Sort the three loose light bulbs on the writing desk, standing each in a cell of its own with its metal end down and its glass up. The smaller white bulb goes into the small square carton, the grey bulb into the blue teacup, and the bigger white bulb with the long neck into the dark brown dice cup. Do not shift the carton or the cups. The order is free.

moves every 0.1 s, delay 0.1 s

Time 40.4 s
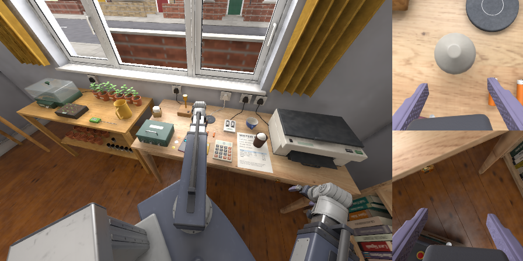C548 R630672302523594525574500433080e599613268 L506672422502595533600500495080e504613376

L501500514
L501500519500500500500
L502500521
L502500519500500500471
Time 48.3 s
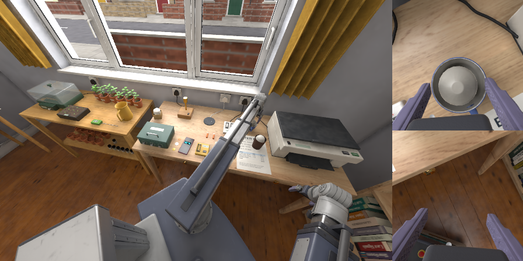C548 R629672302523594525574500433080e598613267 L607672437518595527583500444073e582613400

R500467500e498475497 L499467499e498475497
R500468499e499475498 L500468499e499475498
R500469499e499475499 L500469500e500475500
R500470499e500475500 L500470500e501475500
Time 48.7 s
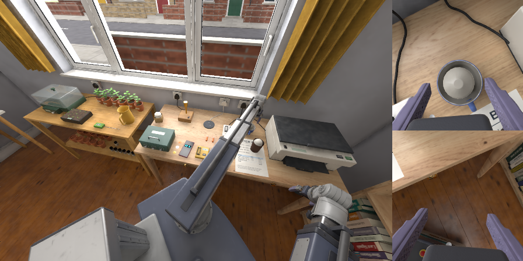C548 R629671302524593527574500433080e598613267 L607672437519594528583500444073e581613399

R500469500e500475500 L500469500e500475500
R500470500e500475500 L500470500e500475500
R500473500e502475501 L500473499e502475501
R500480499e503480502 L500480499e502480503
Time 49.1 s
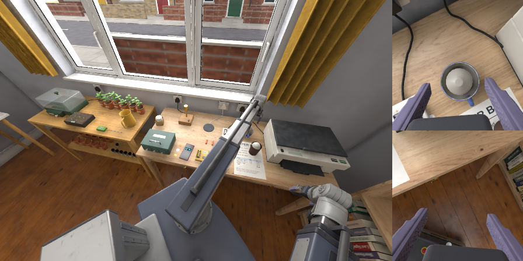C548 R629672302524593526574500433080e598613267 L607672437519594528583500444073e581613399

hold
hold
hold
hold
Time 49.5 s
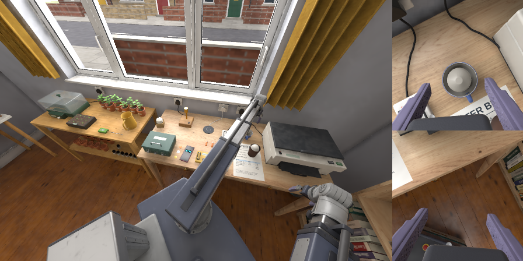C548 R629672302523594525574500433080e598613267 L607672437518595527583500444073e582613400

hold
hold
hold
hold
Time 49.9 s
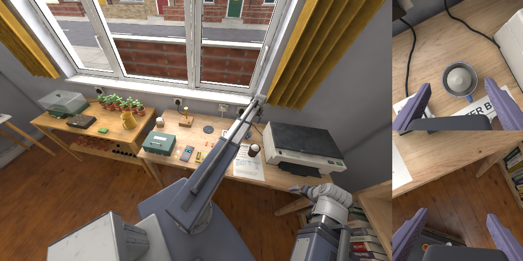C548 R629672302523594525574500433080e598613267 L607672437518595527583500444073e582613400

hold
hold
hold
hold
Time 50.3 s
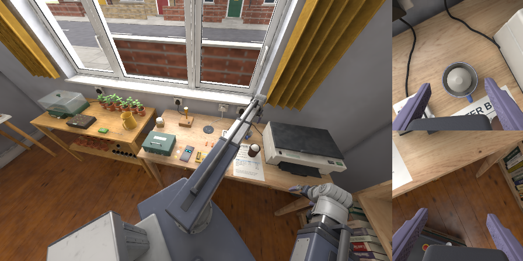C548 R629672302523594525574500433080e598613267 L607672437518595527583500444073e582613400

done
